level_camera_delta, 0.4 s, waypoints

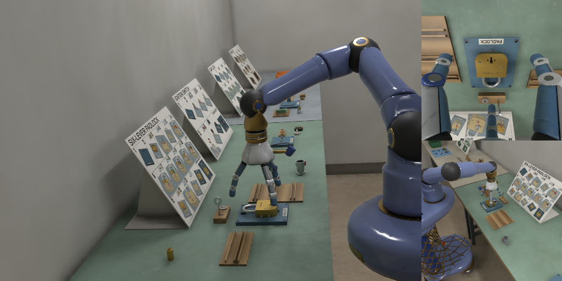R 86 541 1368, 0 100 0, -66 0 -75, 142, tips 0 -83 147, 70 41 147, -70 41 147. Base. Camera 617, -3 27 96, 99 10 0

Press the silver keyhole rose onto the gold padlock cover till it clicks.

R494488502500497500479t500515499i488493499m512493499 B500500500
